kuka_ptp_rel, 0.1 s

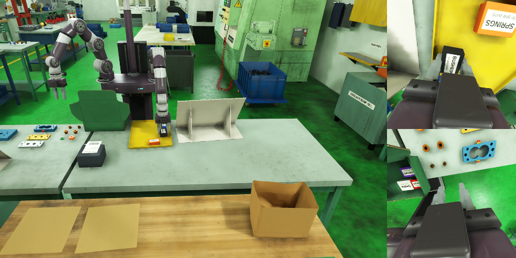R joints 42 12 17 112 4 37 -45, 325 -418 1061, 5 0 -100, 0 -100 0, 36. L joints 7 48 18 86 0 28 0, 495 238 886, 0 0 -100, 12 -99 0, 46. Torso joints 772. Base. Camera 1906 307 1695, -87 8 -49, 8 100 2

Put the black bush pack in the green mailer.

R: PTP_REL {A1 0.04, A2 -0.02, A3 0.01, A4 0.03, A5 0.02, A6 -0.02, A7 -0.06}
L: PTP_REL {A1 -1.30, A2 -4.59, A3 0.93, A4 4.47, A5 -0.03, A6 -0.85, A7 0.58}
L: GRIP(35.8)
